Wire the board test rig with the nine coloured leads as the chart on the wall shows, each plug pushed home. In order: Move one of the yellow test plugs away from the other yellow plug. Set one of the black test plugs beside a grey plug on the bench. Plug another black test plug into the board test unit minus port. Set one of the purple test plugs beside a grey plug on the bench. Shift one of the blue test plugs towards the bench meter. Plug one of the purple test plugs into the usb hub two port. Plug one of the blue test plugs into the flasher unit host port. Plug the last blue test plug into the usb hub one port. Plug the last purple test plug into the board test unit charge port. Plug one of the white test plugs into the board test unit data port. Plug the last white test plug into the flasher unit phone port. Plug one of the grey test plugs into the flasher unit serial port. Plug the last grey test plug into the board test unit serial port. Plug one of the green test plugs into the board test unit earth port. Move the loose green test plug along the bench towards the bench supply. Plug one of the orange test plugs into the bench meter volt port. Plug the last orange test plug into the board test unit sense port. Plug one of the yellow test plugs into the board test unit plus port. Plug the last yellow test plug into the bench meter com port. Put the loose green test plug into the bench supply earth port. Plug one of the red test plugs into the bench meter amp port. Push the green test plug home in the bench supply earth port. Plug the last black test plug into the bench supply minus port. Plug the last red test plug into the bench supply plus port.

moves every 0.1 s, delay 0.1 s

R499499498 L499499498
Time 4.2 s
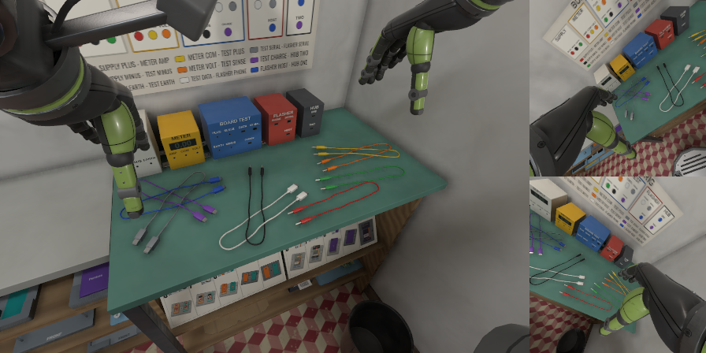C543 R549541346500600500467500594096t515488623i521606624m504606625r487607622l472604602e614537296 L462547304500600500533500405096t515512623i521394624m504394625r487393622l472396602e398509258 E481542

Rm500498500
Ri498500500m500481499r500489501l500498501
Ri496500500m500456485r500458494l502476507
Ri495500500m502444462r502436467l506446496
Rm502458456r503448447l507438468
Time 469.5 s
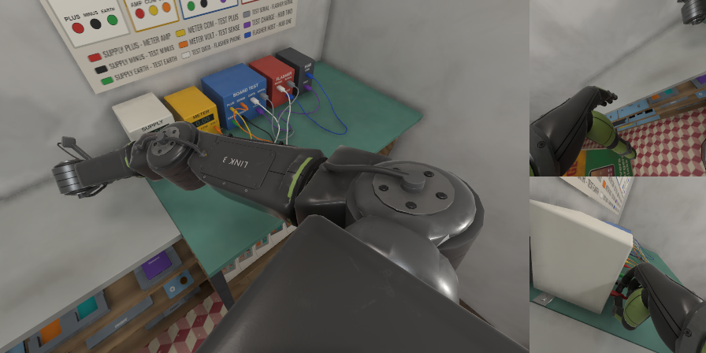C552 R421634369507588547573463558000t515536605i519555608m506545563r490544555l478542551e469574319 L389578217500600500578500437096t515512623i521394624m504394625r487393622l472396602e415552129 E450551

R502499503
hold
Rt504515491i503485490
Rt501505497i501494497
Rt500499500i500501500
R502499503t500497501i500503500
Rt500495501i499505500
Rt502493501i499509500m500499505r500498504l500498504
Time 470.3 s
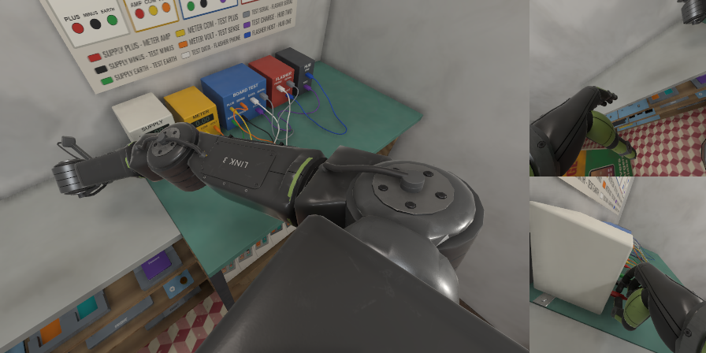C552 R421634370507588547573463558002t515534606i519557608m506545563r490544555l478542551e469574319 L389578217500600500578500437096t515512623i521394624m504394625r487393622l472396602e415552129 E450551

Rt503493500i499507500m500498507r500499503l500499503
Ri500503500m500499509r500499505l501498506
Rt501502500m500500506r500499503l501500503
R502499498503498502500i500499500m500501504r500497504l500500503
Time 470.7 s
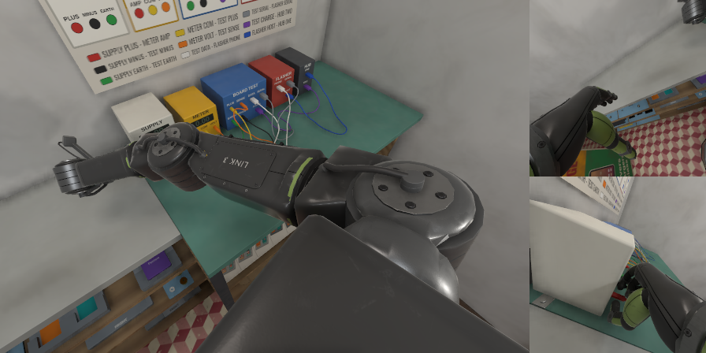C552 R421634370507588547573463558012t517526606i518564608m506543571r490542560l478540555e469574318 L389578216500600500578500437096t515512623i521394624m504394625r487393622l472396602e415553128 E450551

R503501498505495504500r500498504l500500502
R505502498506495505500r500499505
R505501498506495505500m500500501r500500502
Rr500500502l501500501
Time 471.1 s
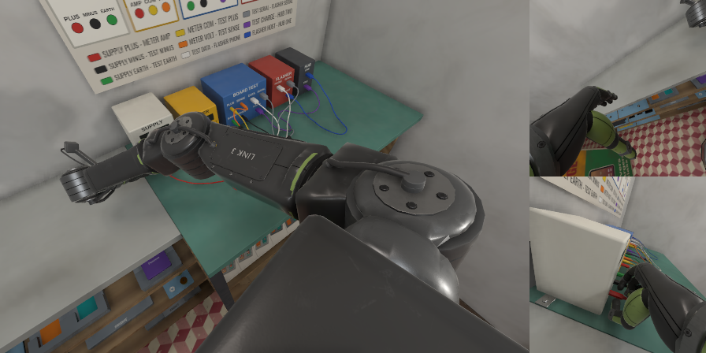C552 R422635369499584554571463559008t517530606i518563608m506544573r490540565l478540558e473573324 L389578216500600500578500437096t515512623i521394624m504394625r487393622l472396602e415553128 E450551

R502499499501499501500
hold
Rl500499501
Rt500494500i499506500
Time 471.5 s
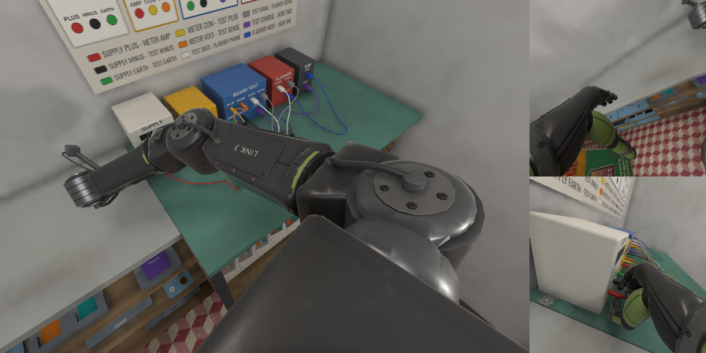C552 R422635369497583556571463560008t517530606i518563608m506544574r490540566l479540559e474573326 L389578216500600500578500437096t515512623i521394624m504394625r487393622l472396602e415553128 E450551

Rt498483504i497517503
Rt496480511i497519509
Rt497484510
Rt498492506i499512507
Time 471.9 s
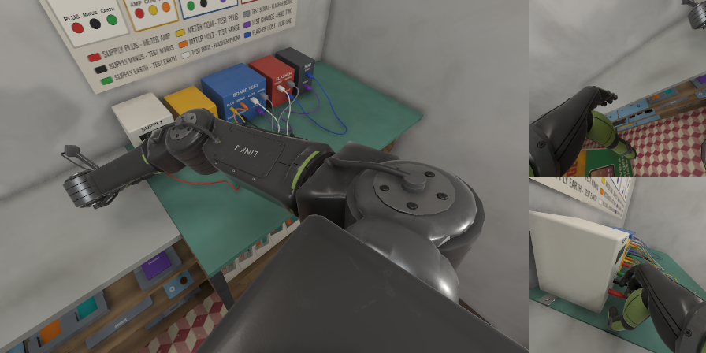C552 R421635368496583556571463560031t515513614i516574613m506544574r490540566l479539560e474573326 L389578216500600500578500437096t515512623i521394624m504394625r487393622l472396602e415553128 E450551

Rt499497502i500515506
Ri500517504
R505496502t501500500i500518503
R506489499i500519502
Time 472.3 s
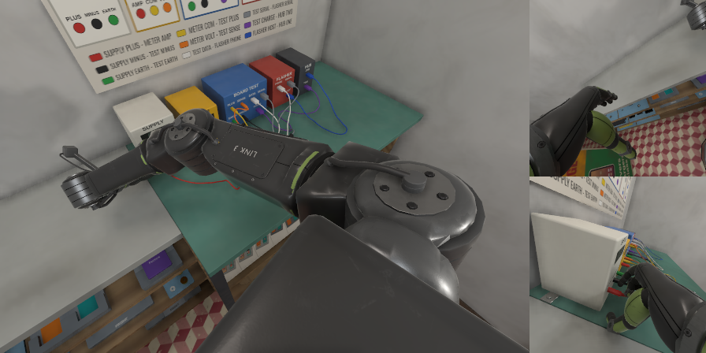C552 R421634368497583556571463560038t513508618i516578619m506544574r490540566l479539560e474573326 L389578217500600500578500437096t515512623i521394624m504394625r487393622l472396602e415552129 E450551

R511478494i499519500
R517471489499500501500i499512499e513474521
R526470487497496502500i500495499e522466529
R536474490495493502500i500490499e534467534
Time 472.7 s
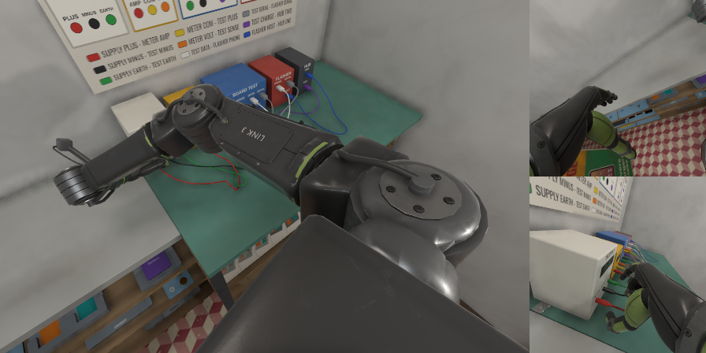C552 R426625364495583555570464561047t515509617i515597619m506544574r490540566l479539560e478566332 L389578216500600500577500437096t515512623i521394624m504394625r487393622l472396602e415552128 E450551

R546483498492489503500i500490499
R554493505489485503500
R558498508487483502500
R559498507486482502500
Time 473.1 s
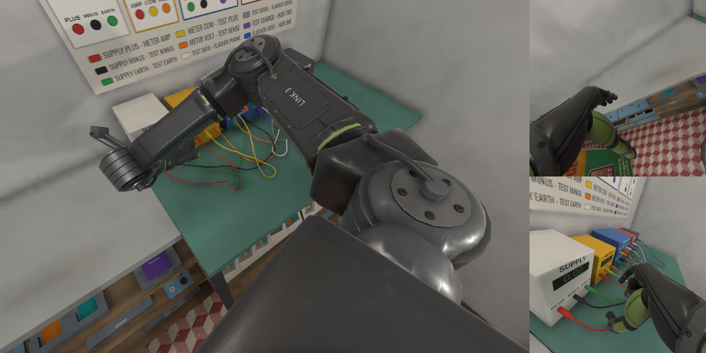C552 R446620364483589541558475578041t515508617i515586618m506544574r490540566l479539560e500554349 L389578216500600500578500437096t515512623i521394624m504394625r487393622l472396602e415553128 E450551

R559499506488482501500
R558499506490482500500
R557498506492481499500
R557498506494481499500
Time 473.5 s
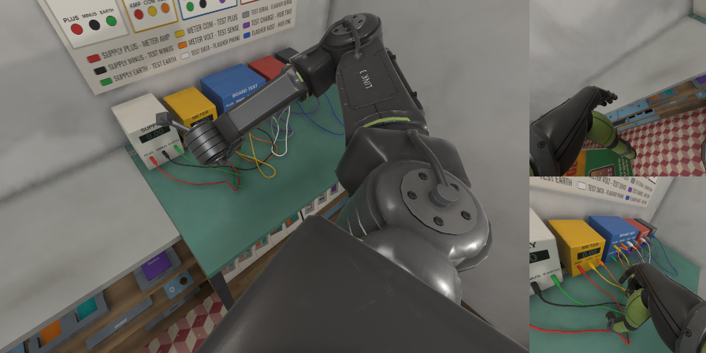C552 R471620366473595519534491594041t515508617i515586618m506544574r490540566l479539560e537548355 L389578216500600500578500437096t515512623i521394624m504394625r487393622l472396602e415553128 E450551

R558499506495481499500
R557500506496481498500
R558500507498481498500
R557499507498482498500
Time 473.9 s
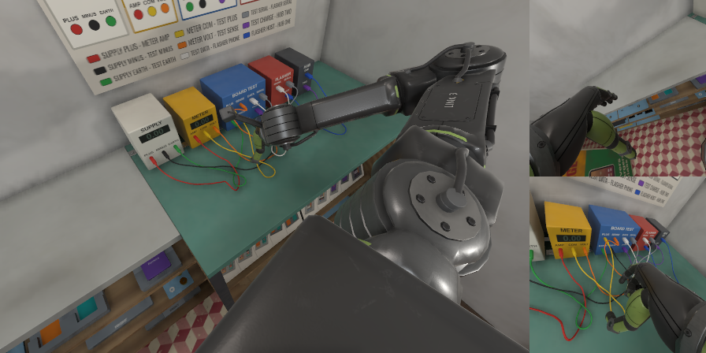C552 R495620368472596504504497600041t515508617i515586618m506544574r490540566l479539560e578553340 L388578216500600500578500437096t515512623i521394624m504394625r487393622l472396602e414553128 E450551

R547499505498485498500
R532499504499489498500
R517499503499494499500
hold
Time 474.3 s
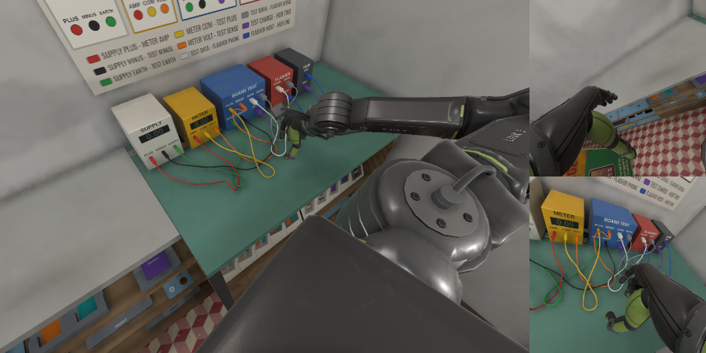C552 R513619371474597496484499599041t515508617i515586618m506544574r490540566l479539560e598558318 L388578216500600500578500437096t515512623i521394624m504394625r487393622l472396602e414553128 E450551

R500500500
hold
hold
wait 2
R498500500
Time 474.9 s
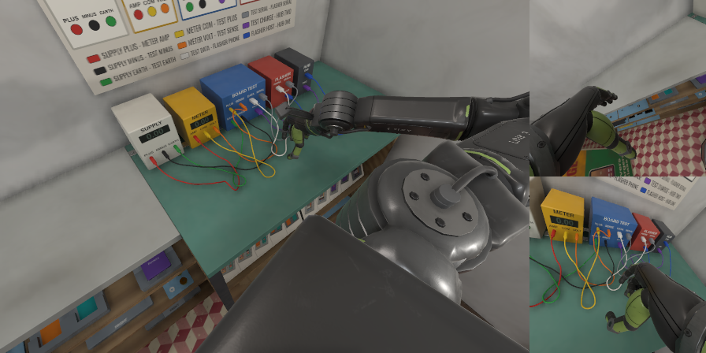C552 R514620371474597496484500599041t515508617i515586618m506544574r490540566l479539560e600557317 L388578216500600500578500437096t515512623i521394624m504394625r487393622l472396602e414553128 E450551

hold
hold
hold
hold
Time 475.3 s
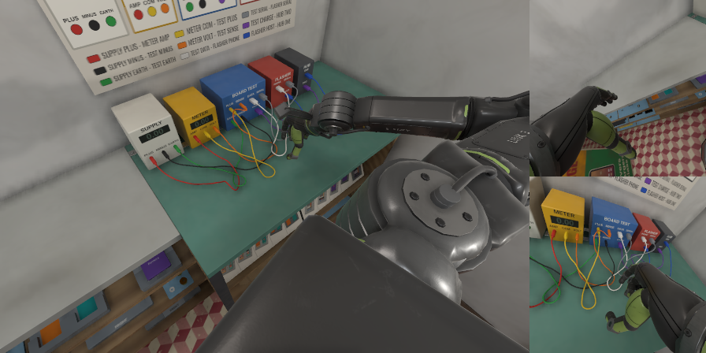C552 R514620371474597496484500599041t515508617i515586618m506544574r490540566l479539560e599557317 L389578216500600500578500437096t515512623i521394624m504394625r487393622l472396602e414553128 E450551

hold
hold
hold
hold
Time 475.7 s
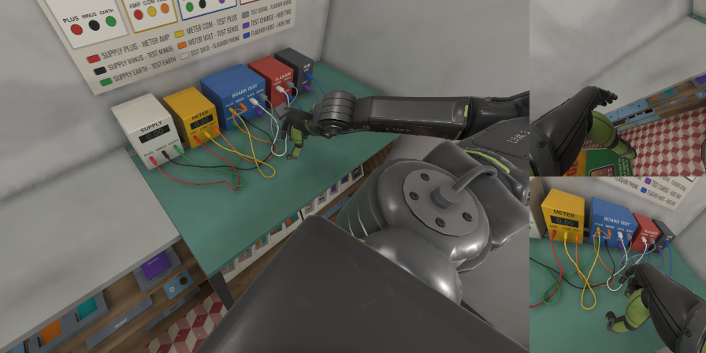C552 R514620371474597496484500599041t515508617i515586618m506544574r490540566l479539560e599557317 L388578216500600500578500437096t515512623i521394624m504394625r487393622l472396602e414553128 E450551

hold
hold
hold
hold
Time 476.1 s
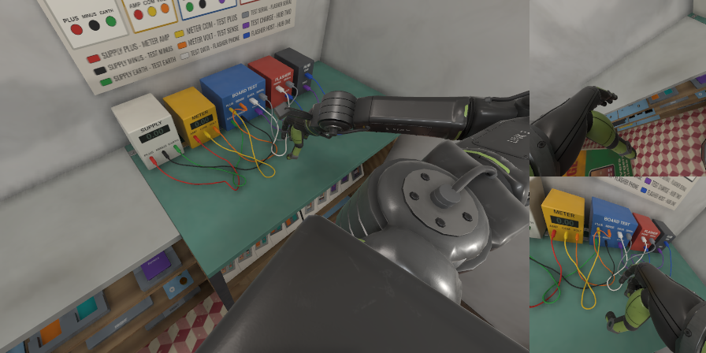C552 R514620371474597496484500599041t515508617i515586618m506544574r490540566l479539560e599557317 L388578216500600500578500437096t515512623i521394624m504394625r487393622l472396602e414553128 E450551

done
